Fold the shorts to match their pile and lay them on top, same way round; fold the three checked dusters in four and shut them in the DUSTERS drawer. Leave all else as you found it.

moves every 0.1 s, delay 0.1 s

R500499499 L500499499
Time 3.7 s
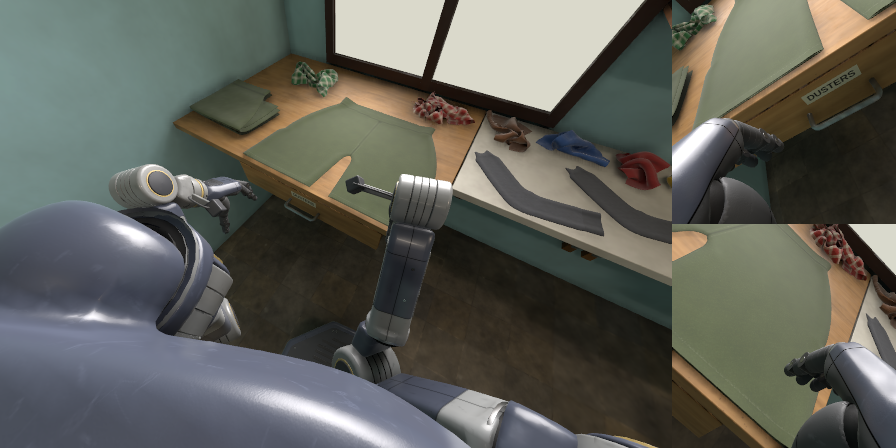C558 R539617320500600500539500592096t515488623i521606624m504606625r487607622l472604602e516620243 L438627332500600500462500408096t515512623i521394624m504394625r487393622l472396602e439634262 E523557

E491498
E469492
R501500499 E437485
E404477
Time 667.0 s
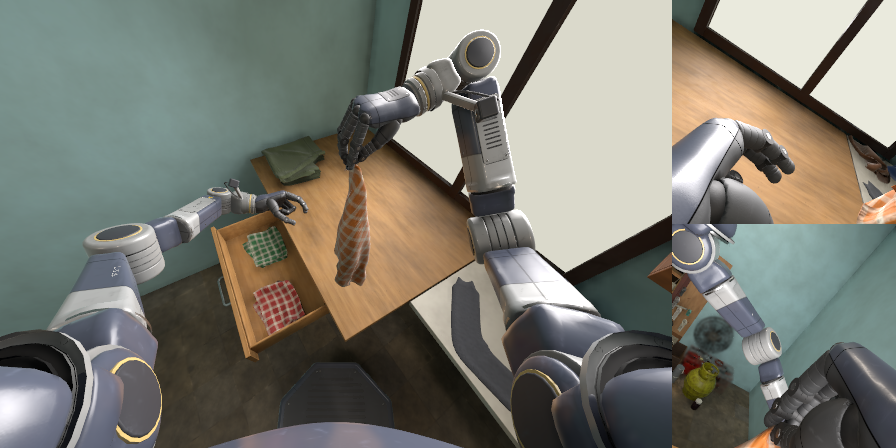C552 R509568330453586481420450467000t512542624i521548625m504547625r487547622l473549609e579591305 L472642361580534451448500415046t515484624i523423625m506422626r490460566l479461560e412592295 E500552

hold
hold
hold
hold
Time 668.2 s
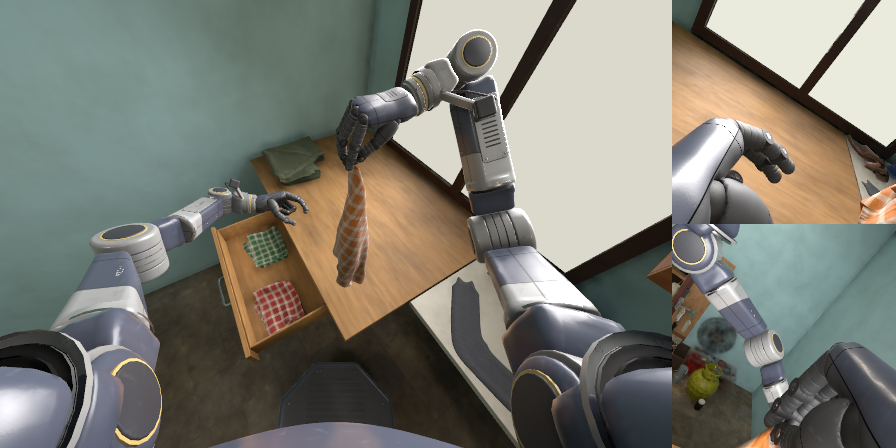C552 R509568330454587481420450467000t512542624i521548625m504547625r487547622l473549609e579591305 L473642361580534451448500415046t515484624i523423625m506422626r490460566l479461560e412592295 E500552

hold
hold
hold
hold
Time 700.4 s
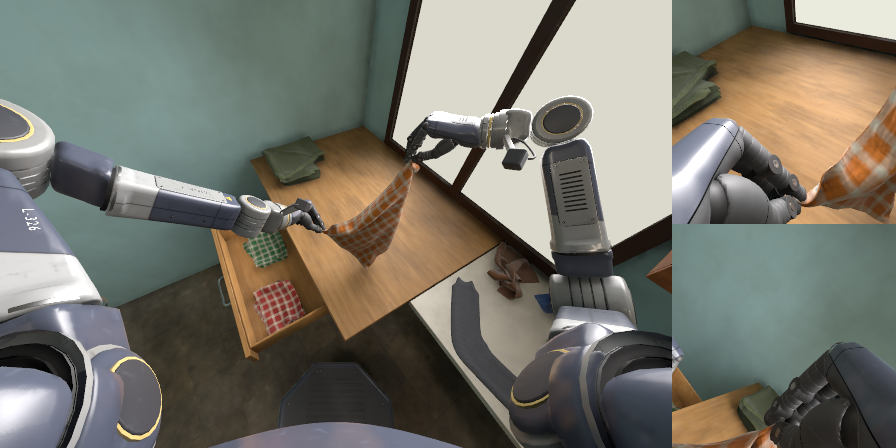C552 R545582354457587525425451544000t513542624i522550626m504547625r487547622l473549609e609600277 L490635344548587497490502401000t515457624i524453625m506457623r490457556l478458551e409540296 E500552

R511508508501513501500 L499488506508499505500e500499500
R512508508501513501500 L499487506509499505500e497502499
R512509509501513501500 L498488506509498505500
R511509509501513501500 L498488506508498505500e499502500
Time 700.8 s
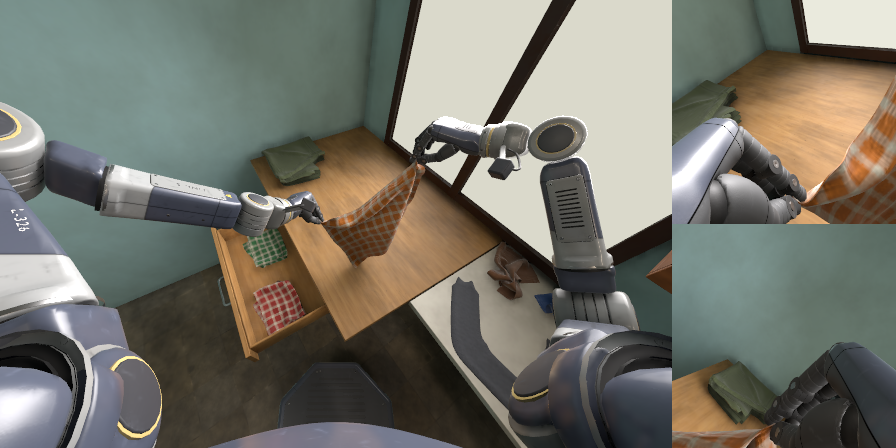C552 R551586359462586534436449558000t513542624i522550626m504546625r487547622l473549609e610604272 L489630348541591509491514401000t515457624i524453625m506457623r490457556l478458551e408540295 E500552

R511508509501513500500 L499488507508499505500e499505501
R511508509501513500500 L499488507508499505500
R509510509501513501500 L500487506508499505500
R508510509502513501500 L501486506508499505500
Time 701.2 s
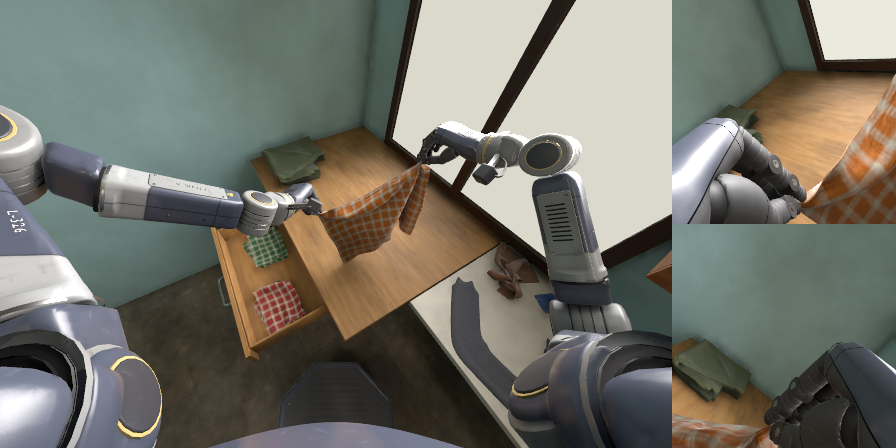C552 R557590364469585542450447569000t513543624i522551626m504546625r487547622l473549609e609607268 L488625352533592521492525404000t515457624i524453625m506457623r490457556l478458551e408541295 E500552

R509509509502513500500 L501486507509499505500
R509510509501513500500 L501487507509499505500e502502503
R507510508501513500500 L501487507508499505500e500507503
R505511506501513500500 L501487505508499505500
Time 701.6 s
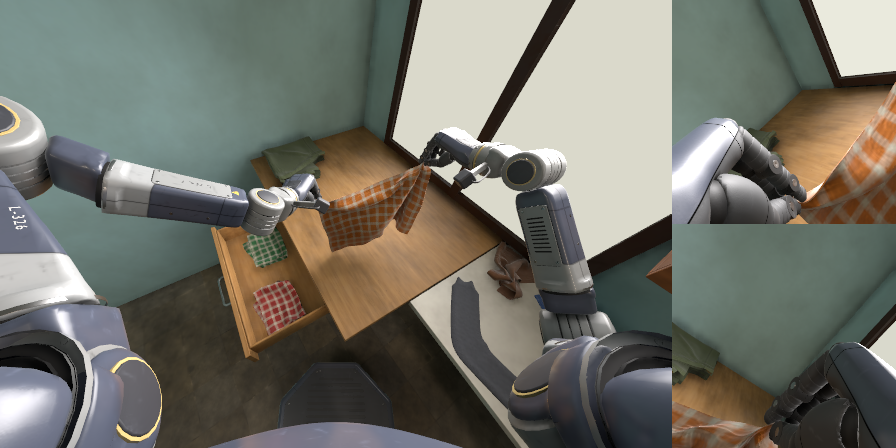C552 R561595369477584549465446576000t513543623i522551626m504546625r487547622l473549609e607612266 L489619356525591533491537407000t515457624i524453625m506457623r490457556l478458551e409540296 E500552

R504512504501513500500 L500487502508499505500
R502512502501513500500 L500486500509499505500
R501511500502513500500 L499487499509498505500
R501512500502513500500 L499487498508498505500
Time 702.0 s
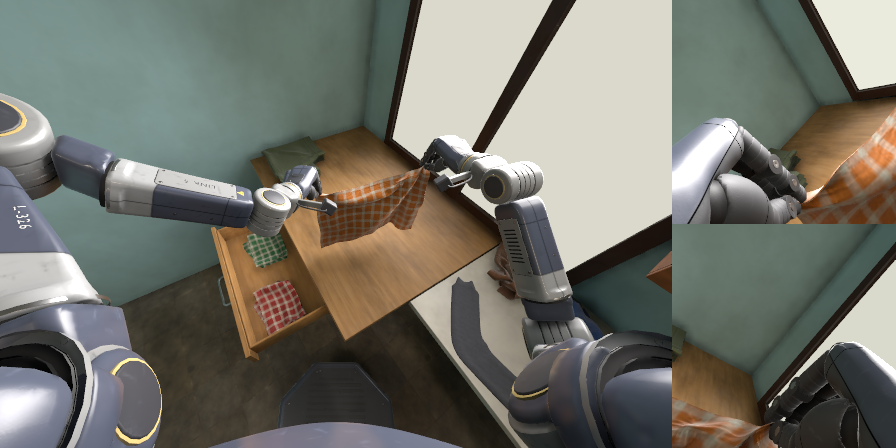C552 R563601372487583554481444581000t513543623i522551626m504546625r487547622l473549609e601618265 L489613358517588545489547413000t515457624i524453625m506457623r490457556l478458551e411540297 E500552

R501512500501513500500 L499488499508499504500e503501502
R501509500501511500500 L500490499506500504500e499506502
R501505500501508500500 L499493499504500503500e497508501
R500502499 L499496499503499501500
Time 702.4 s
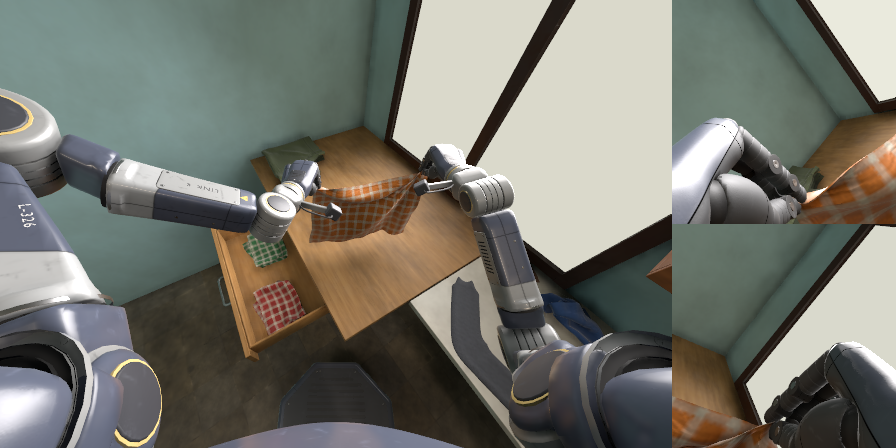C552 R564606373497582557497443582000t513543623i522551626m504546625r487547622l473549609e593624263 L488607358511583555486556418000t515457624i524453625m506457623r490457556l478458551e412540298 E500552

R500501499
hold
hold
hold
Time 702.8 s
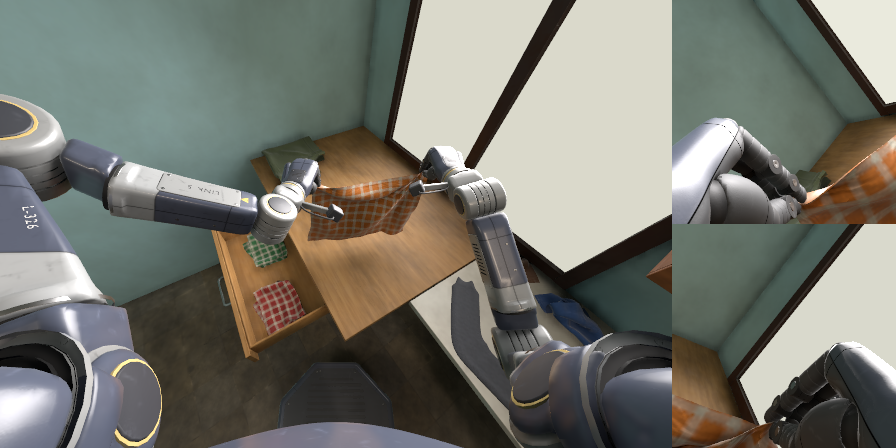C552 R565607373499582558499442582000t513543623i522552626m504546625r487547622l473549609e592625263 L488606358509582557487558419000t515457624i524453625m506457623r490457556l478458551e412542298 E500552

hold
L499500499
R499499499 L498500499
hold
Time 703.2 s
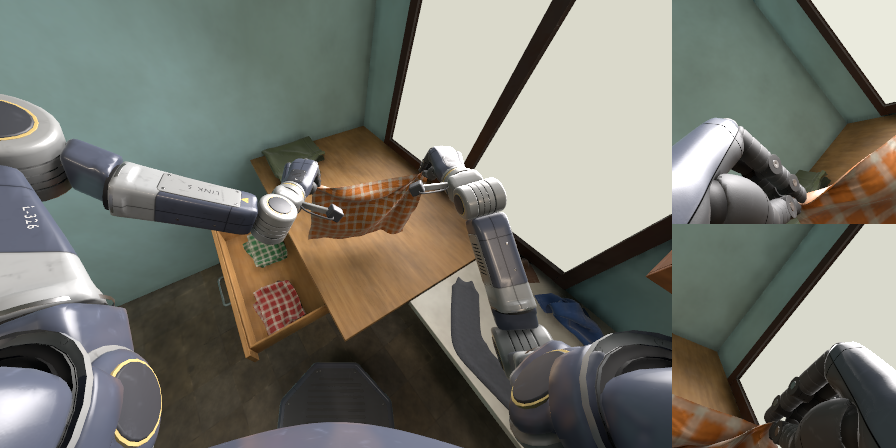C552 R565607373499582558499442582000t513543623i522552626m504546625r487547622l473549609e592625263 L488607358509582557487558419000t515457624i524453625m506457623r490457556l478458551e412542298 E500552

hold
hold
hold
hold
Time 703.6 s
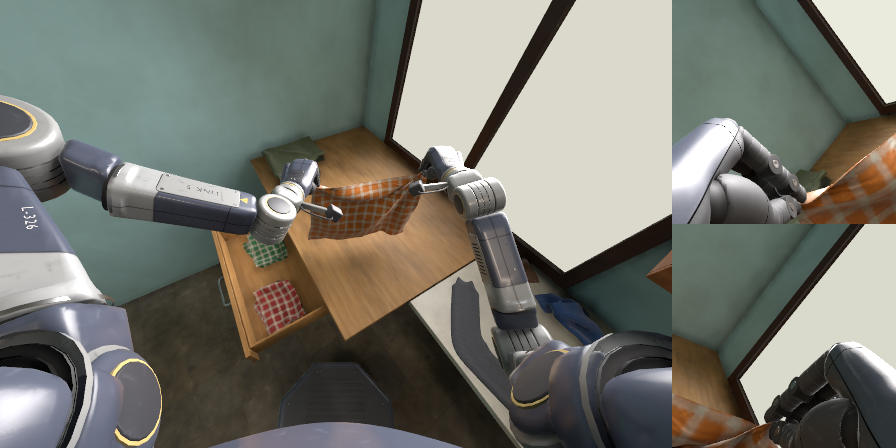C552 R564607373499582558499442582000t513543623i522552626m504546625r487547622l473549609e592625263 L488607358509582557487558419000t515457624i524453625m506457623r490457556l478458551e411542298 E500552

Le495510500
Le486526499
Le481538497
Le484544496
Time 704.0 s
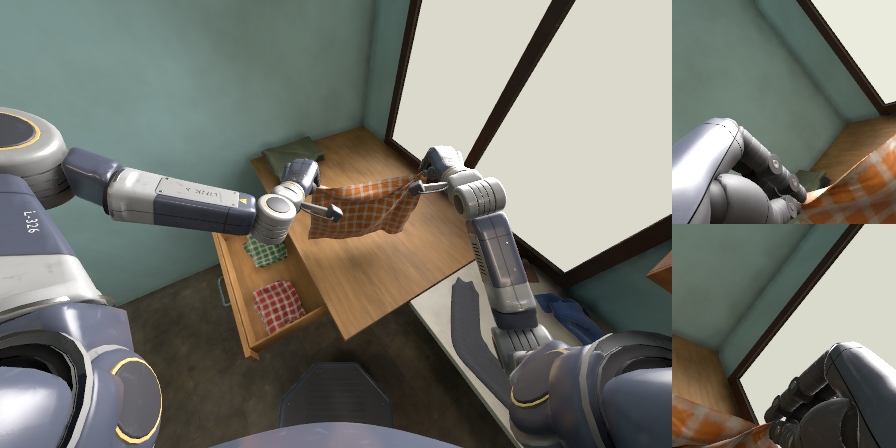C552 R564607373499582558499442582000t513543623i522552626m504546625r487547622l473549609e592625263 L488607358509582557487558419000t515457624i524453625m506457623r490457556l478458551e408547298 E500552

Le487543495
Le490545493
Le494546492
Le495545490
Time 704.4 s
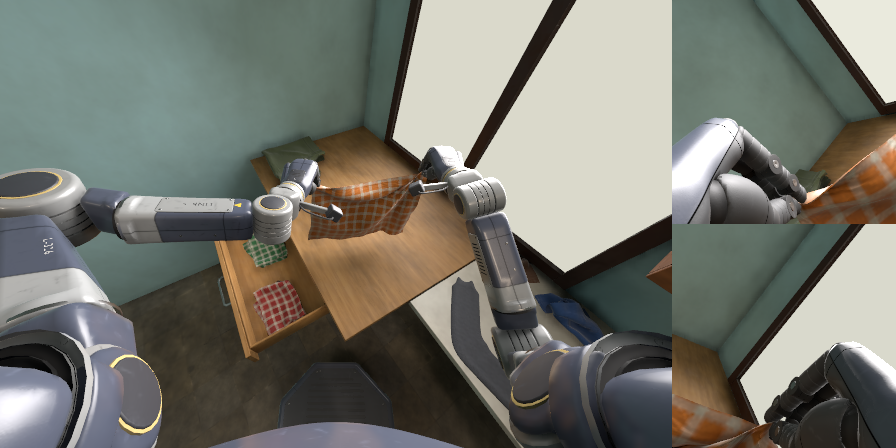C552 R564607373499582558499442582000t513543623i522552626m504546625r487547622l473549609e592625263 L488607358509582557487558419000t515457624i524453625m506457623r490457556l478458551e402567295 E500552

L501500499500501500500e500545489
Le504545488
L500499498e507544487
Le510543486
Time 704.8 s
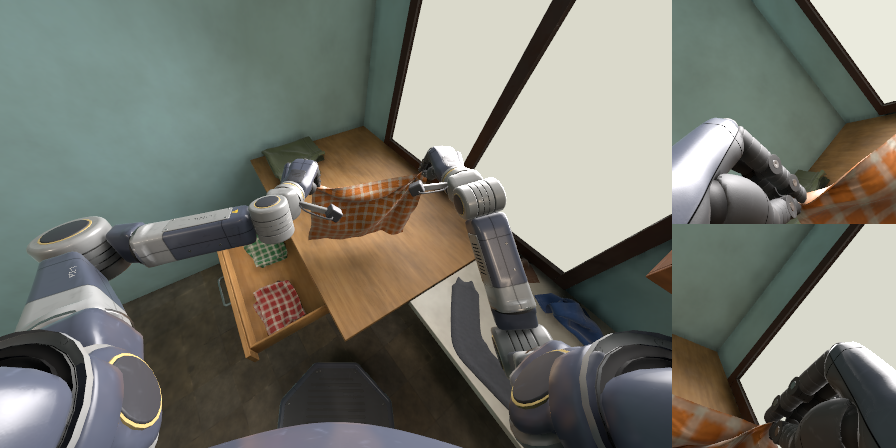C552 R564607373499582558499442582000t513543623i522552626m504546625r487547622l473549609e592625263 L488607359510582556486557419000t515457624i524453625m506457623r490457556l478458551e402586290 E500552

Le514541486
L500500499e517539485
Le520537484
Le522535484
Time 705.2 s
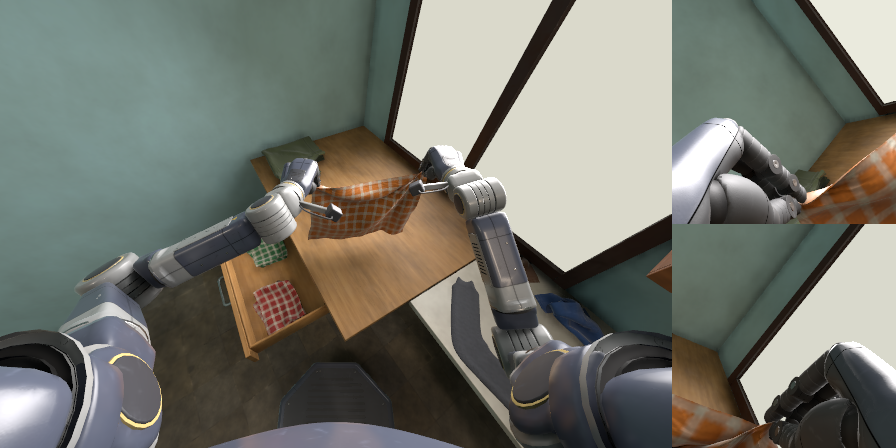C552 R564606373499582558499442582000t513543623i522552626m504546625r487547622l473549609e592625264 L488606358510582557486557419000t515457624i524453625m506457623r490457556l478458551e408605284 E500552

Le523531485
Le516519490
hold
hold
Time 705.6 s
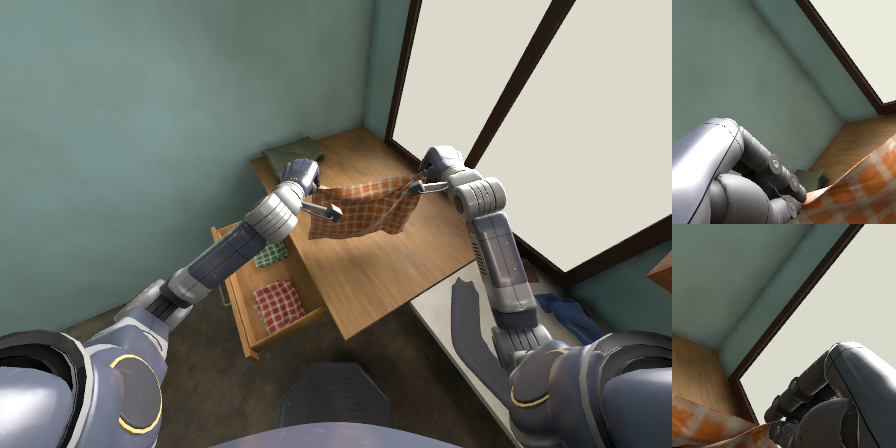C552 R564606373499582558499442582000t513543623i522552626m504546625r487547622l473549609e592625264 L488607358510582556486557419000t515457624i524453625m506457623r490457556l478458551e416617278 E500552

hold
hold
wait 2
Re495502502
Re485507503
